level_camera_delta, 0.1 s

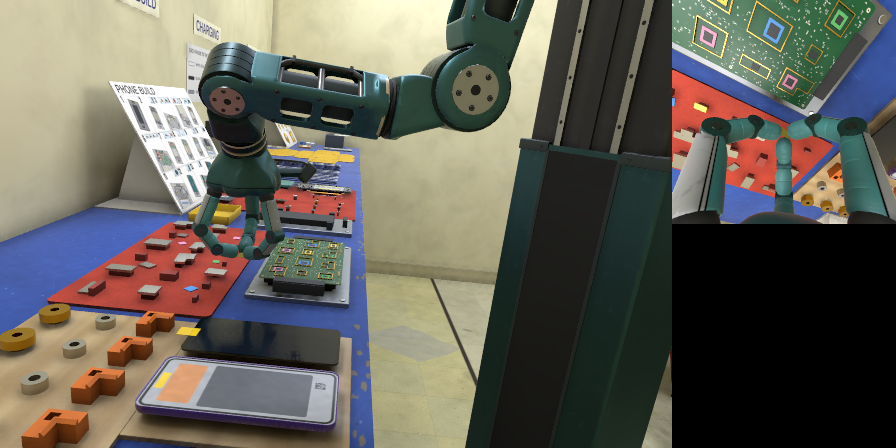R -113 218 609, 0 100 0, -6 0 -100, 10, tips 0 -13 136, 12 7 136, -12 7 136. Base. Camera 262, 2 25 97, 100 -9 0

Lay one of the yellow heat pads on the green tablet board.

R530500539500499500498t500500500i498499499m501499499 B500500500
